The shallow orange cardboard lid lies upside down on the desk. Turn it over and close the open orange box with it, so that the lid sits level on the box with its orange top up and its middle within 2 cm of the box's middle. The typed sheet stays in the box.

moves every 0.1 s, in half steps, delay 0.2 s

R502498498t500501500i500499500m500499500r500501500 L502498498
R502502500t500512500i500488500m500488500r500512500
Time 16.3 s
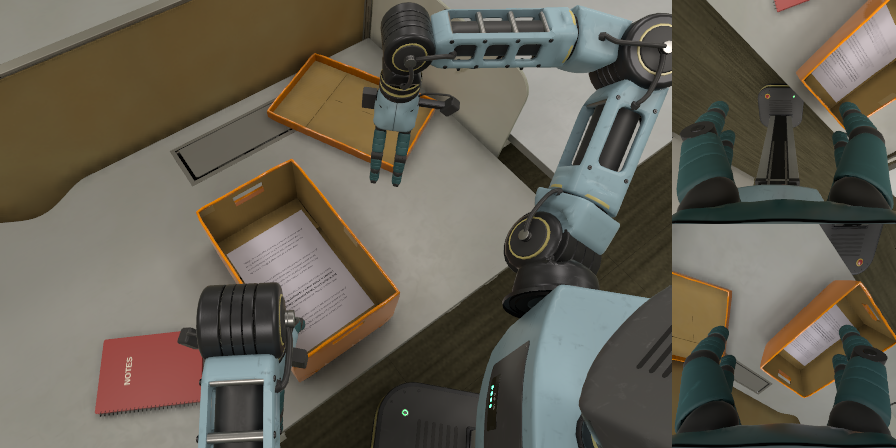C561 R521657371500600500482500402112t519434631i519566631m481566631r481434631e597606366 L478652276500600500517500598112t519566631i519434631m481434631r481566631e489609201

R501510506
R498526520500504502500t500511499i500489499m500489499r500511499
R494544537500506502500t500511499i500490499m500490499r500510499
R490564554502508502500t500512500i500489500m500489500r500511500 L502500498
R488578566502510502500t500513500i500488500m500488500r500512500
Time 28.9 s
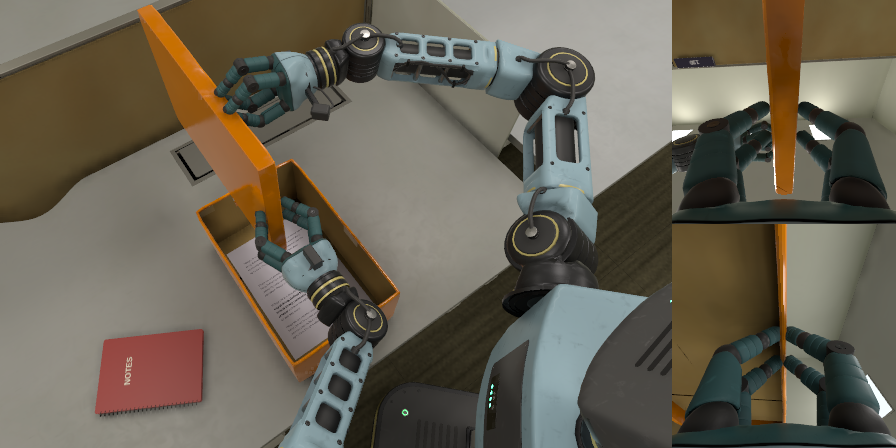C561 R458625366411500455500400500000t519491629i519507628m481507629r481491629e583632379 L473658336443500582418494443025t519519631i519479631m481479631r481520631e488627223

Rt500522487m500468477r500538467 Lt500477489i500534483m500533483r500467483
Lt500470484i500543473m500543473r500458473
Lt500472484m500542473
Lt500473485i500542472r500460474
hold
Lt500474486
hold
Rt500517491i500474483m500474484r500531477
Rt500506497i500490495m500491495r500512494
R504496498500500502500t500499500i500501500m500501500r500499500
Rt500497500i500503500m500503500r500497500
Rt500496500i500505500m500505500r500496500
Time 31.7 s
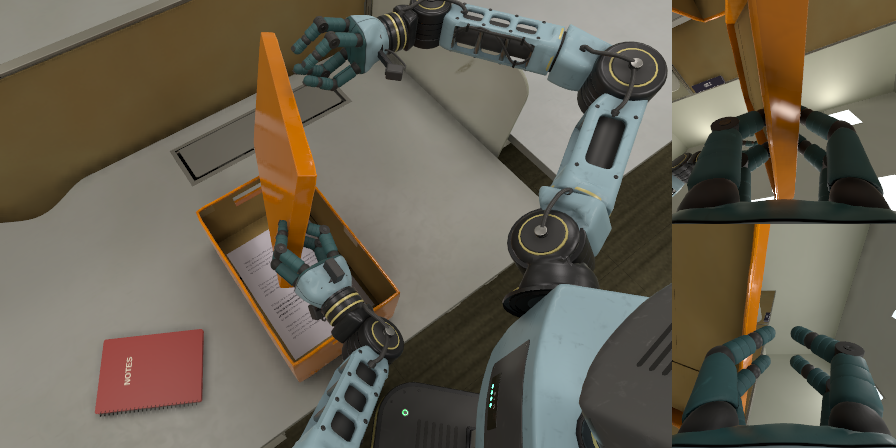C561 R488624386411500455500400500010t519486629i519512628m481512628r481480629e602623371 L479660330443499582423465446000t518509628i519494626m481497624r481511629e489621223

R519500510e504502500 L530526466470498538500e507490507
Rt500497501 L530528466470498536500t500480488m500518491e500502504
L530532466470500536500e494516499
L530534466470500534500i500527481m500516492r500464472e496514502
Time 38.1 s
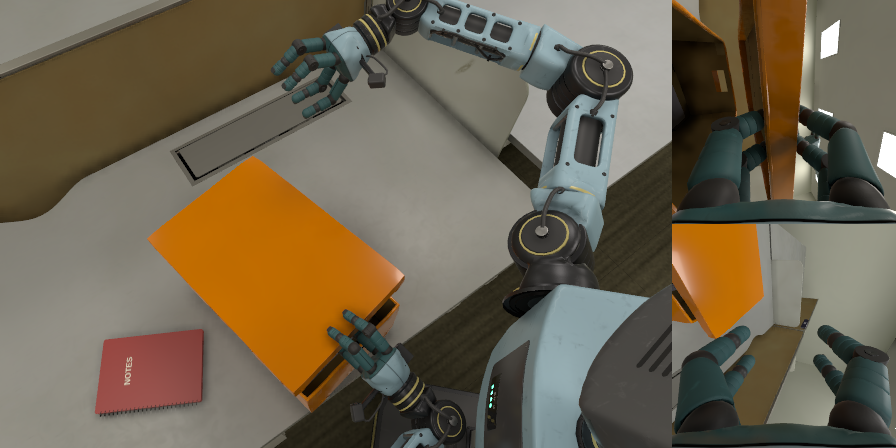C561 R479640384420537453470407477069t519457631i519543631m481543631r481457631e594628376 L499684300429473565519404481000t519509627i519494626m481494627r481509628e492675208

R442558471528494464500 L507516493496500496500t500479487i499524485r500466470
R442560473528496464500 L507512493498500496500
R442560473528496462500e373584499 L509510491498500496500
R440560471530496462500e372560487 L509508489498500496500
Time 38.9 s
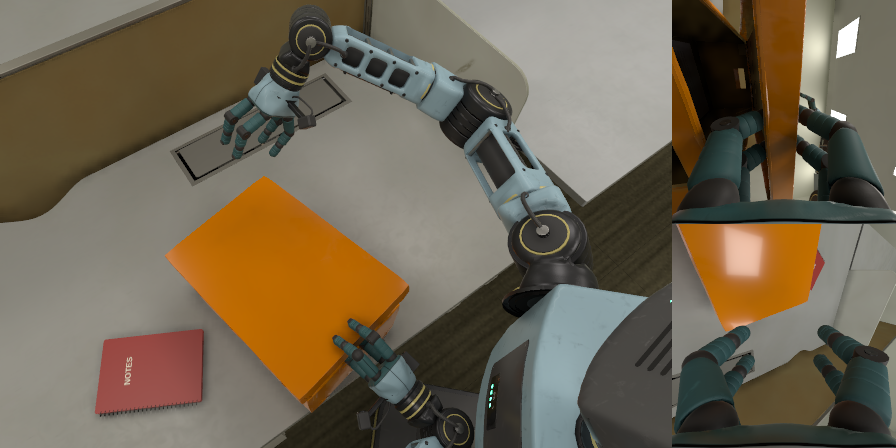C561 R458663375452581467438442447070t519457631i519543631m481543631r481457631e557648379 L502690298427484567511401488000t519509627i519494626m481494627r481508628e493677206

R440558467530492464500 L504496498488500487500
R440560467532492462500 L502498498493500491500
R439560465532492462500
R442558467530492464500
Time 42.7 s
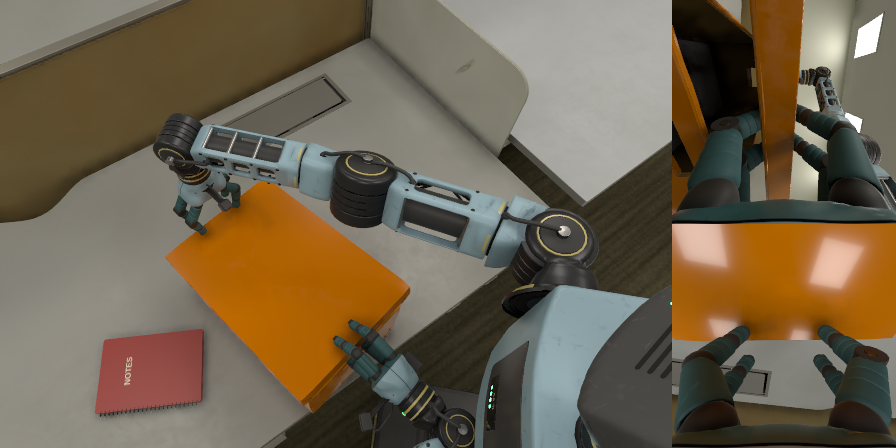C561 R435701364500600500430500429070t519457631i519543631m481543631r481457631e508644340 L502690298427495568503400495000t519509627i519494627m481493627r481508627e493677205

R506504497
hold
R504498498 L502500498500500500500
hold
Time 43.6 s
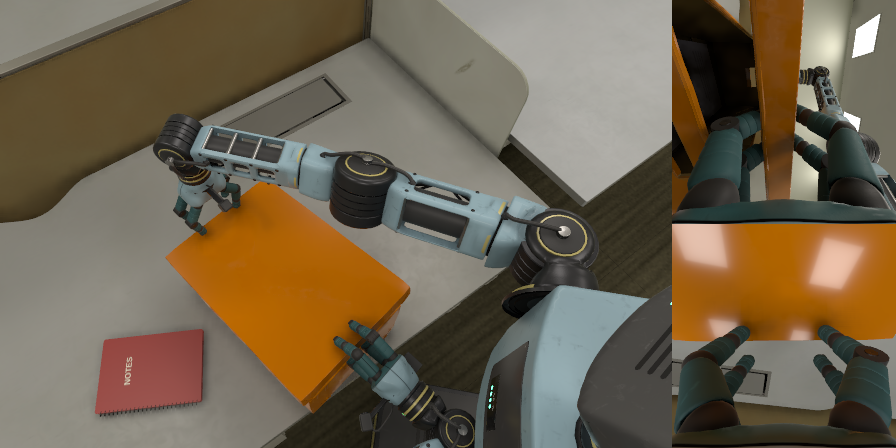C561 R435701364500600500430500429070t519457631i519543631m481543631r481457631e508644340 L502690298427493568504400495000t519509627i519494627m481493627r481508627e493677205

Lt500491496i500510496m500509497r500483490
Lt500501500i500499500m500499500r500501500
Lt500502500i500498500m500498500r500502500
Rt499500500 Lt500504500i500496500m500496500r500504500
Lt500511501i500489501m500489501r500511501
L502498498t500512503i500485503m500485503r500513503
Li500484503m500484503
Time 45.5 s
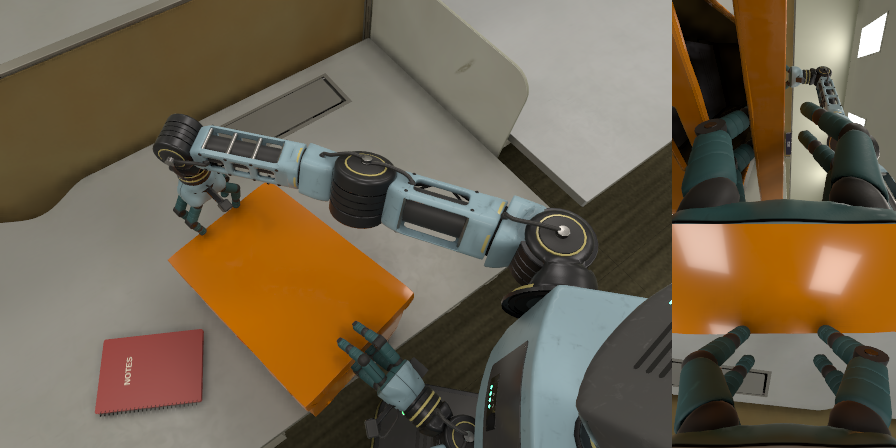C561 R435701364500600500430500429070t519457631i519543631m481543631r481457631e508644340 L504690295427497568502400497034t518525631i519474631m481475631r481525631e493677204

L513500486498500498500
L511500489
L509498491m500501499
hold
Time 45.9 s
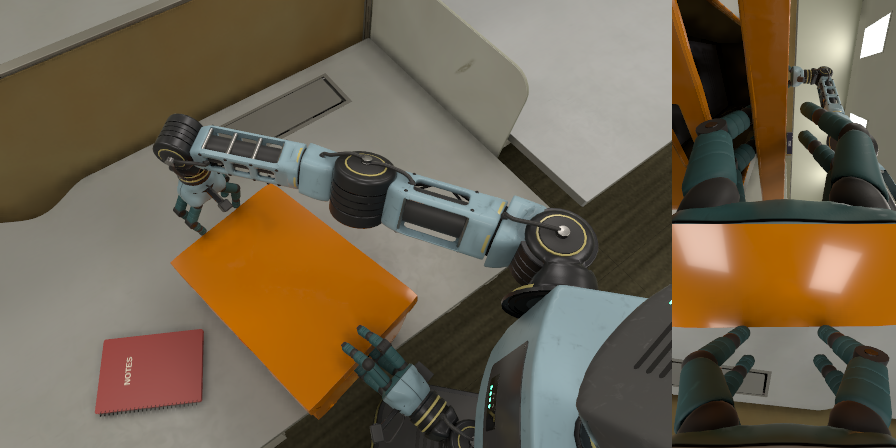C561 R435701364500600500430500429070t519457631i519543631m481543631r481457631e508644340 L506690293427499568500400498033t518525631i519475631m481475631r481525631e493678203

L504498496
hold
hold
Li500500499m500499500
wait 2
L504498496
hold
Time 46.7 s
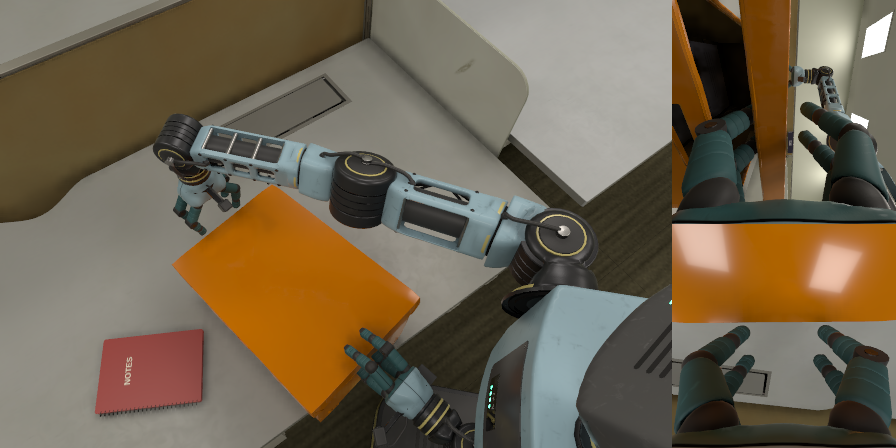C561 R435701364500600500430500429070t519457631i519543631m481543631r481457631e508644340 L507690292427500568500400499034t518525631i519475631m481475631r481525631e493678203

Li500501500
Lm500501501
Li500501501
Lt500503500i500498501m500498501r500503500
R507496495 Lt500509500i500491500m500492500r500508500
R511494493 Lt500508500i500490500
R515490488 Li500491499
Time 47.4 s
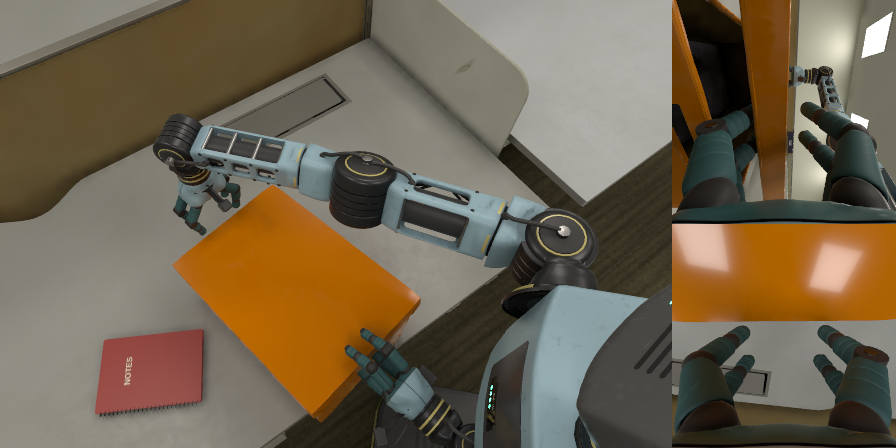C561 R435701364500600500430500429070t519457631i519543631m481543631r481457631e508644341 L507690292427500568500400499037t518526631i519474631m481474632r481526631e493678203

R522488483 Li500497500
R526490481 Li500501500m500499499
R528494479
R522500481
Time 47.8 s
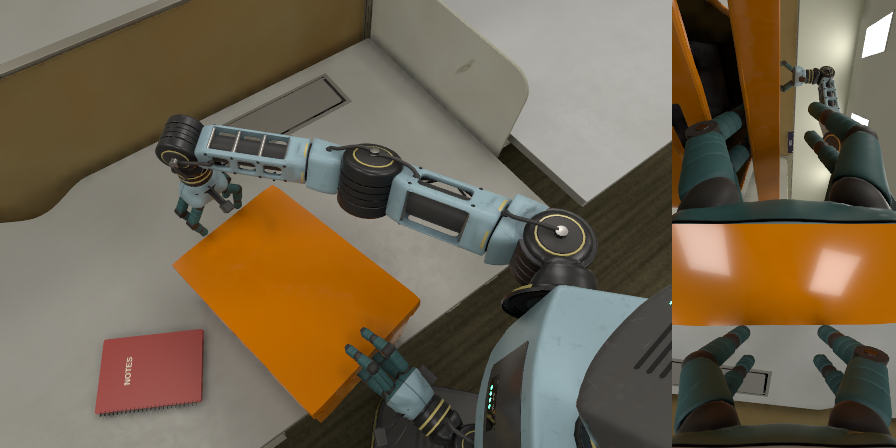C561 R437699362500600500430500429070t519457631i519543631m481543631r481457631e514648350 L507690292427500568500400499052t518533631i519465631m481466631r481532631e493678203

R514504486
R509508491 Lm500501500
R507508493 Li500501500
R505508493 Li500502500
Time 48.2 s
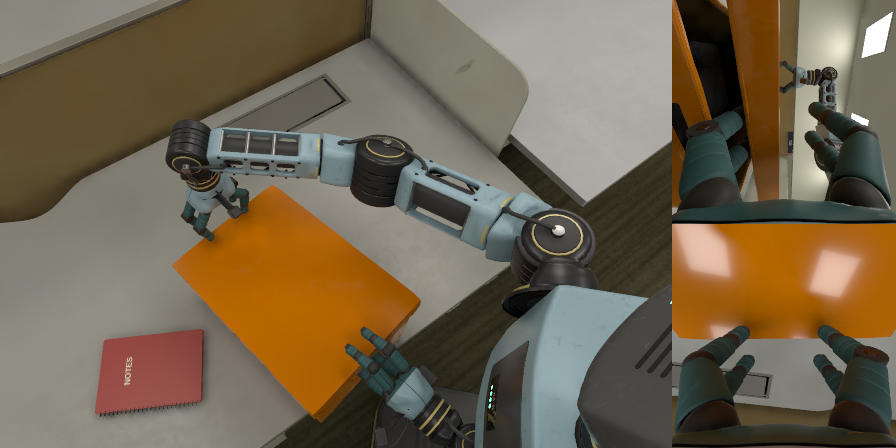C561 R440700360500600500430500429070t519457631i519543631m481543631r481457631e516650353 L507690292427500568500400499051t518533631i519466631m481466631r481532631e493678203

hold
R504504496
hold
hold
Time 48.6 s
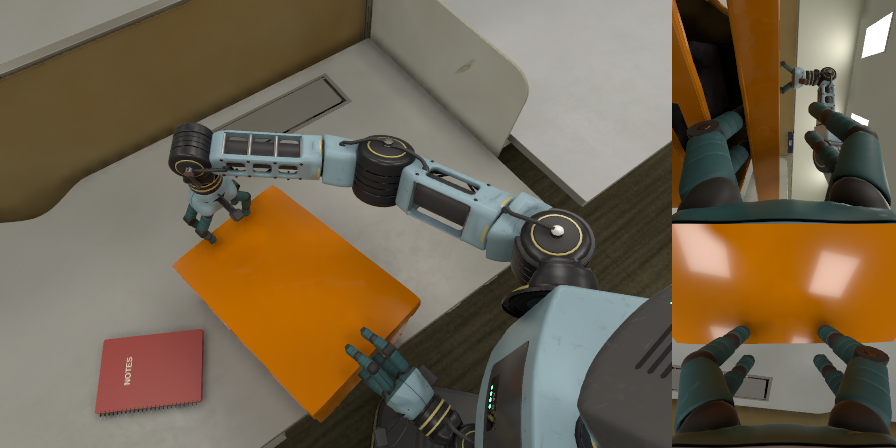C561 R441701359500600500430500429070t519457631i519543631m481543631r481457631e517651354 L507690292427500568500400499050t518533631i519467631m481466631r481532631e493678203

hold
hold
Rt499500500 L500498500
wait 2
Rt500500501
hold
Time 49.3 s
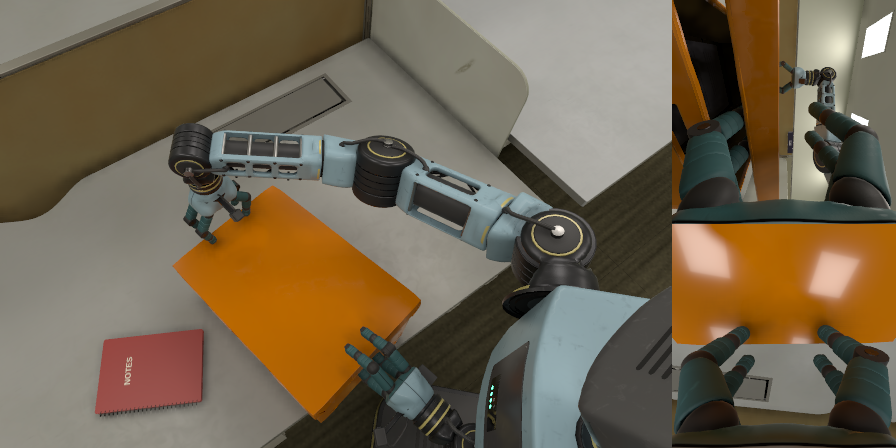C561 R441701359500600500430500429070t518457631i519543631m481543631r481457631e517651354 L507690292427500568500400499050t518533631i519467631m481466631r481532631e493678203

hold
L504500496
L505500495
L509500491
Rt501501500 L513500486i500502499e507512489
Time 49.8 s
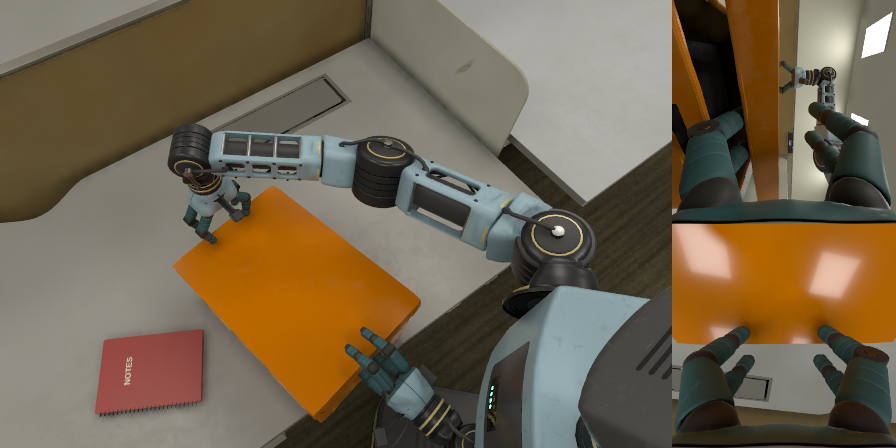C561 R441701359501600500430500429070t518457631i519543631m481543631r481457631e517651353 L507690292427500568500400499050t518533631i519467631m481466631r481532631e493678203

L516500484e512518482
L516500484e514522480
L516502484e514520482
L514502484e514520482
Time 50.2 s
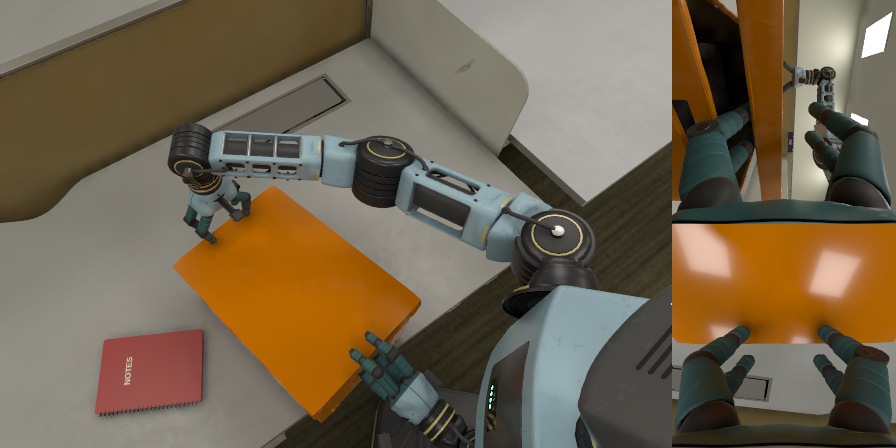C561 R441701359501600500430500429070t519457631i519543631m481543631r481457631e517651353 L509690290427500568500400499050t518533631i519467631m481466631r481532631e495681201

L513500488e514518482
L509500491i500502500e512516484
Le509510489
hold
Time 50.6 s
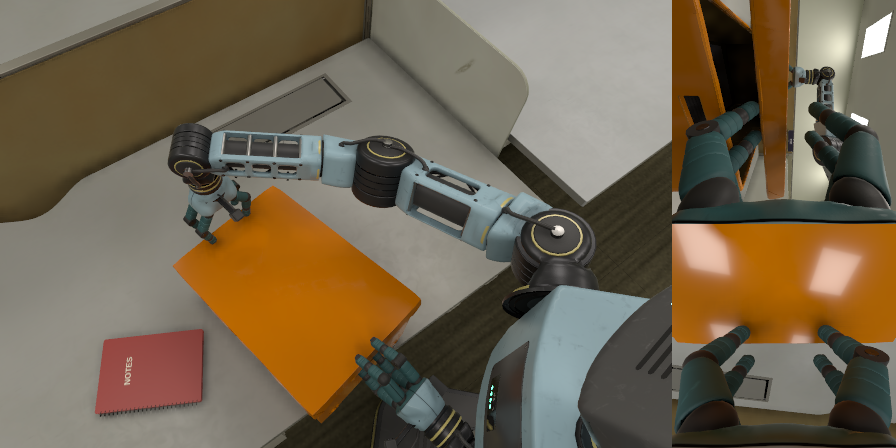C561 R441701359501600500430500428070t519457631i519543631m481543631r481457631e517651353 L511690288427500568500400499050t518533631i519467631m481466631r481532631e497684198

hold
Rt500500499
hold
Li500501500
L502500498i500501501
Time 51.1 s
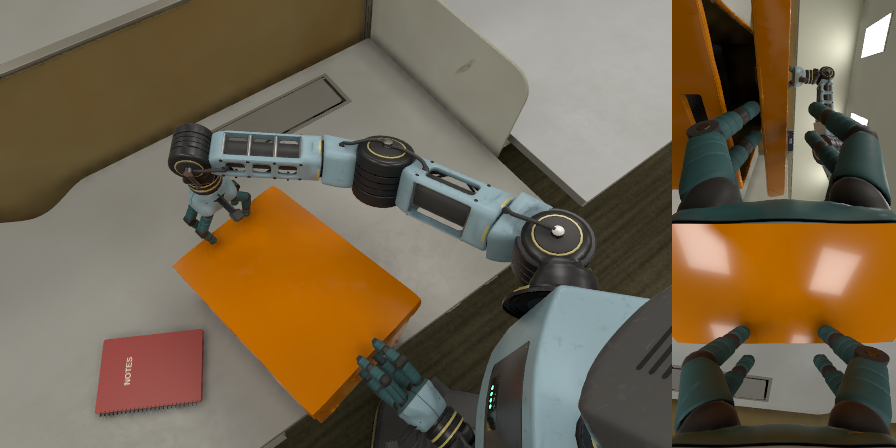C561 R441701359500600500430500429070t519457631i519543631m481543631r481457631e517651354 L512691288427500568500400499050t518533631i519467631m481466631r481532631e498685197

Ri500500501 L502502496500502500500
Rt500501501 L504508496500504500500
L505512493500506500500
L505516495500506500500
L504520496
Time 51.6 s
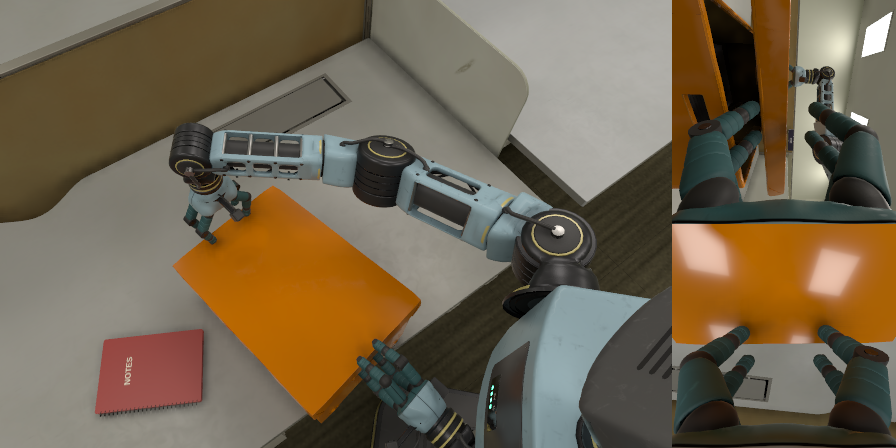C561 R441701359500600499430499429070t519457631i519543631m481543631r481457631e517651354 L512691288427500569500400499050t518533631i519467632m481466631r481532631e498685197

L502526496
L502528498500502500500i500502499
L502530498
L500530498
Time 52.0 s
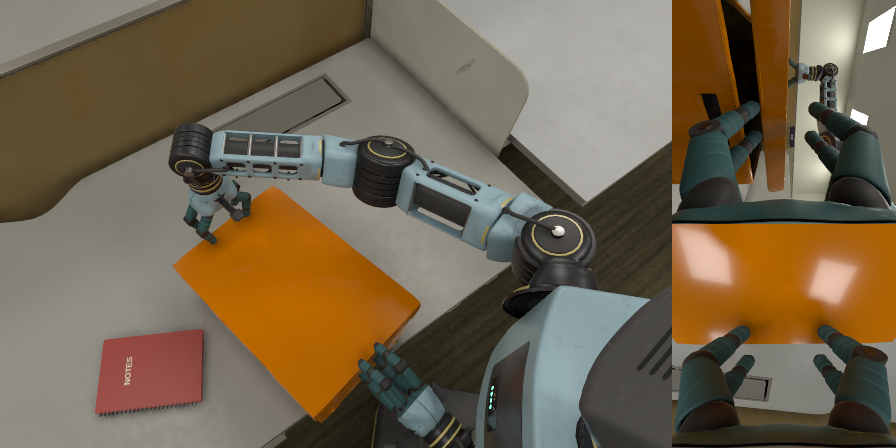C561 R441701359500600499430500429070t519457631i519543632m481543631r481457631e517651354 L512695287429500571500400499050t518533631i519467632m481466631r481532631e498685195

Ri500500499 L500532498i500499500
L500534500i500495500m500495501
Rt500499500 L498534500i500491501m500493501
L498528500i500493501m500495501
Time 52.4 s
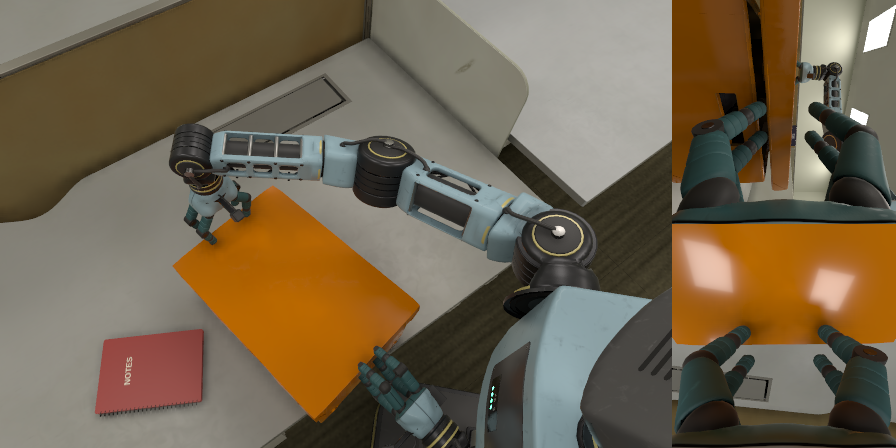C561 R441701359500600500430500429069t519458631i519543632m481543631r481457631e517651354 L513700287430499571500400499041t518533631i519475630m481472630r481532631e499686194

L500520500m500498501
L502512500
Li500501500m500502500
Rt499500500 Li500502500
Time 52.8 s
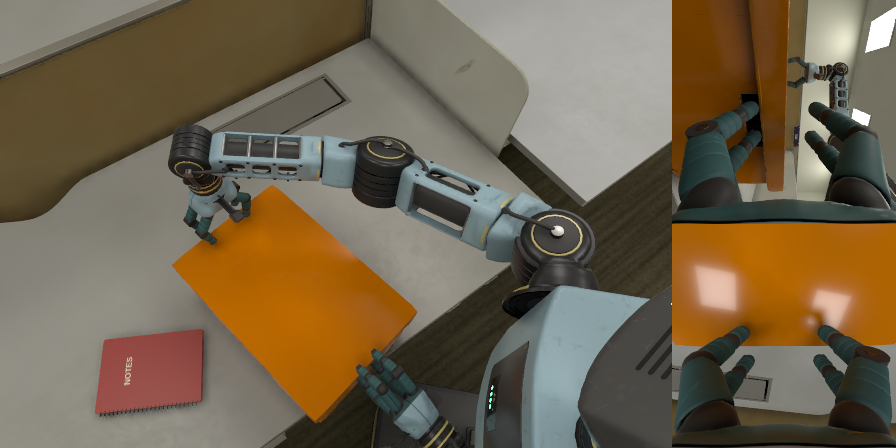C561 R441701359501600500430500429070t519457631i519543631m481543631r481457631e517651353 L512705287430500571500400499052t518533631i519465631m481465631r481532631e500687194

hold
hold
R500496500502500502500 L504500496i500501500
R496490502502500504500 L507500493
R489484509507500507500 L511500491
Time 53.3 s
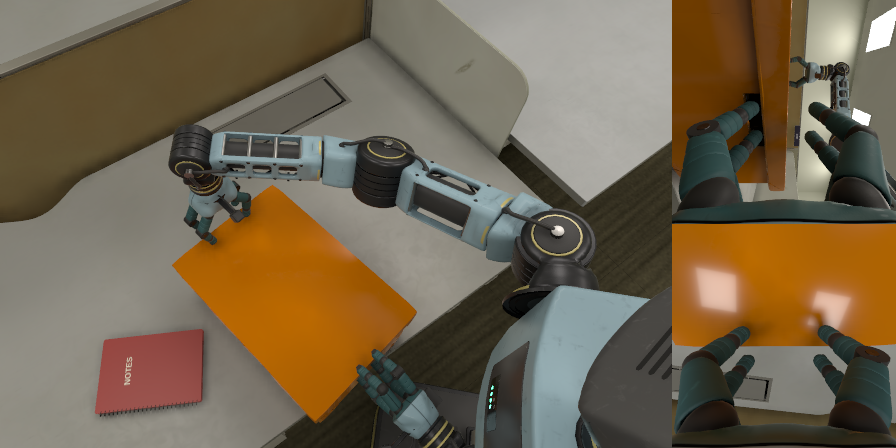C561 R441701359501600500430500429070t518457631i519543631m481543631r481457631e517651354 L512706287430500571500400499051t518533631i519466631m481467631r481532631e500687194

R484482514509500511500t501500500 L515496488
R478486521512500513500 L513490488e509508487
R477496523512500513500 L509482491e510508483
R478510521512500513500 L504478496e506504485
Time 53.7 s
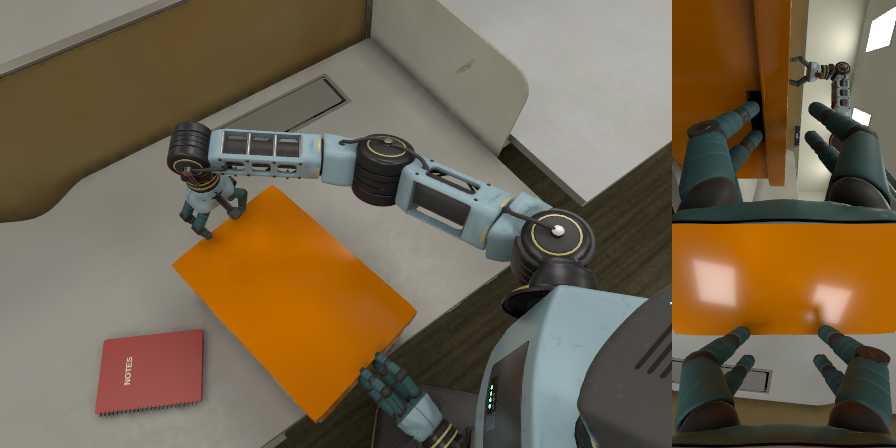C561 R438699361496600504430500429070t518457631i519543631m481543631r481457631e517651354 L514706286430500571499400499050t518533631i519466631m481467631r481532631e501688194

R486522514509500511500 L504476498
R495528507509500507500 L500478498
R502526500505500505500 L500480500
R507518493 L496488502
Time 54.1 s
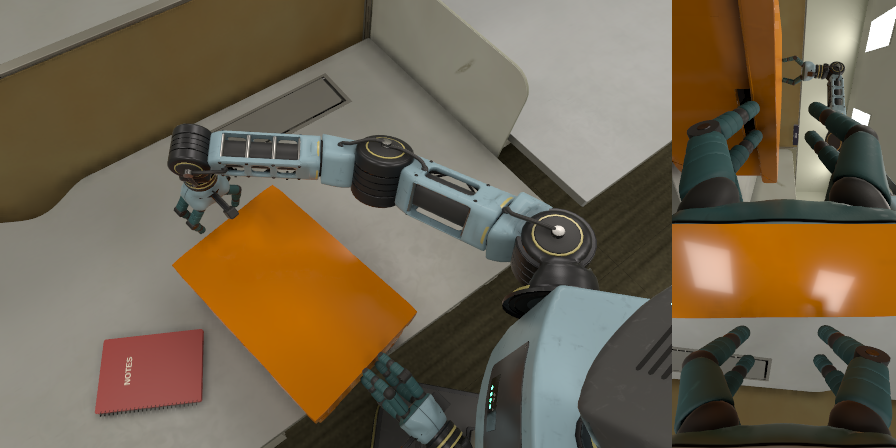C561 R434701365489599510430500429070t519457631i519543631m481543631r481457631e516651353 L515702285430500571499400499050t518533631i519466631m481467631r481532631e502689192

R511510489502500502500 L496494504
R511502489 L496496504
R509500491 L496498504
hold
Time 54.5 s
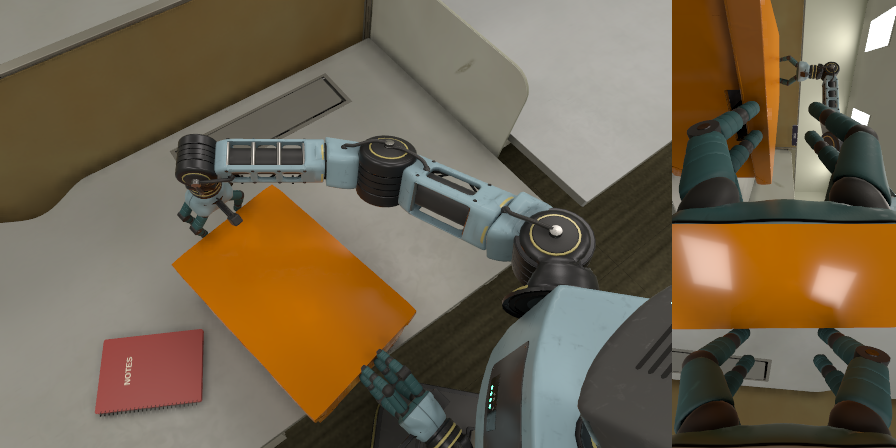C561 R435705364488598513430500429070t519457631i519543631m481543631r481457631e519653355 L514700286430500571499400499051t518533631i519466631m481467631r481532631e501688192

Li500501500
Ri500500501
L498498500
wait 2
R506498499 L498498502i500502501
R507498505 L496498504502502502500
R510500517500504500500 L493498511502504502500
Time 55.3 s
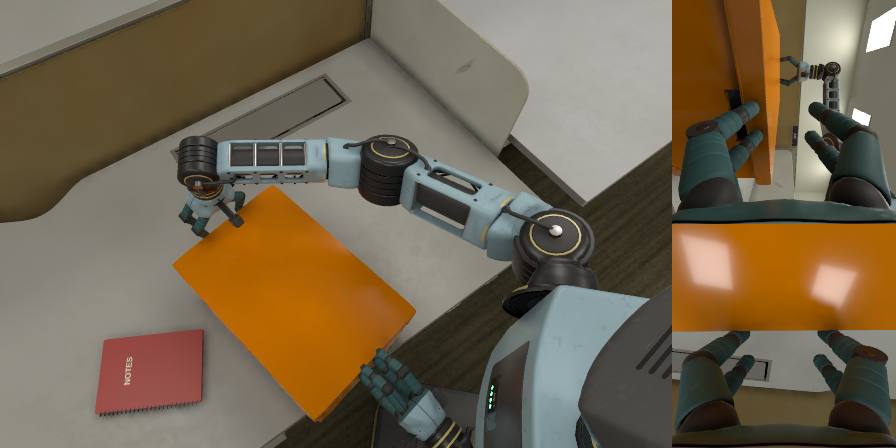C561 R435705364488598512430500429070t518457631i519543632m481543631r481457631e519653356 L514700286430500571499400500051t518533631i519466631m481467631r481532631e501688192

R512500531500506500500 L488498520500508502500
R515500541500508500500i500499499 L487498524500510502500
R518498546500510500500 L485498526500510502500i500502500
R518498548500510500500 L485498528502510500500
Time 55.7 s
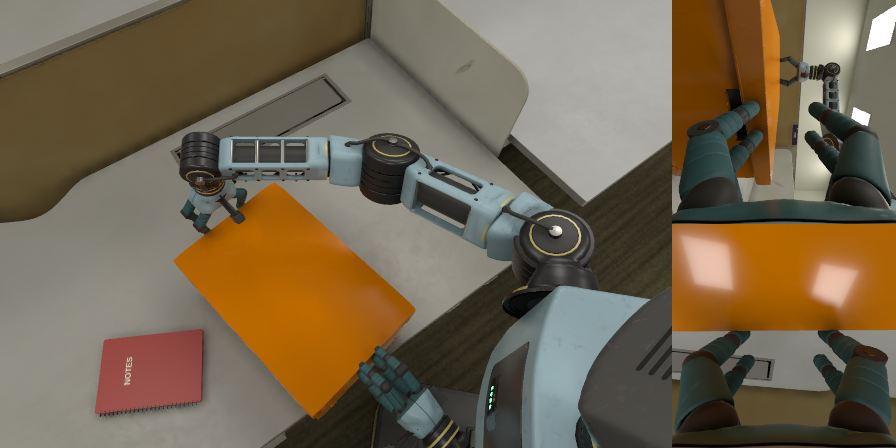C561 R436705367488598513429500430070t518457631i519543632m481543631r481457631e520653357 L513700288431500572499400500051t518533631i519466631m481467631r481532631e501688192

R518498550500510500500 L483498528502510500500
R518498550500510500500 L483496528502512502500
R520498548500510500500 L483498528500512502500
R520498548500510500500 L483498528500512502500
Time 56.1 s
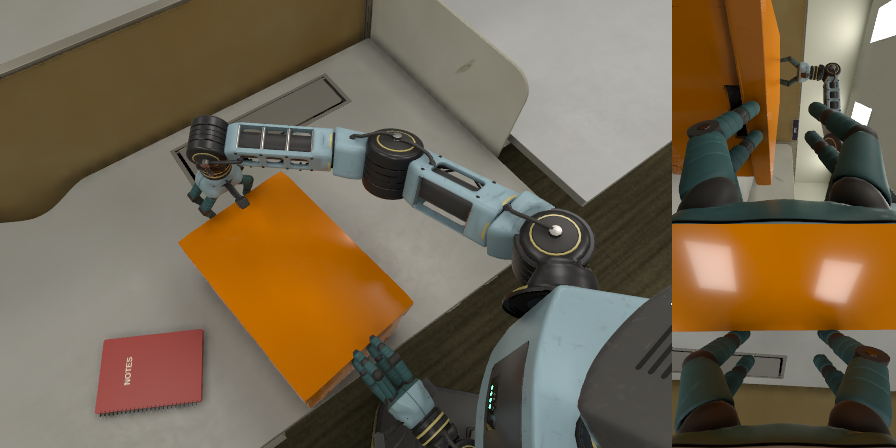C561 R439705377489598513424500435070t518457631i519543631m481543631r481457631e522652359 L510700293435501576498400500050t518533631i519467631m481467631r481532631e498685193

R520498546500510500500 L485496528500510502500
R517498544500508500500 L485496528502510502500
R517498538500508500500i500500501 L487496524502510502500
R513498527 L490498517
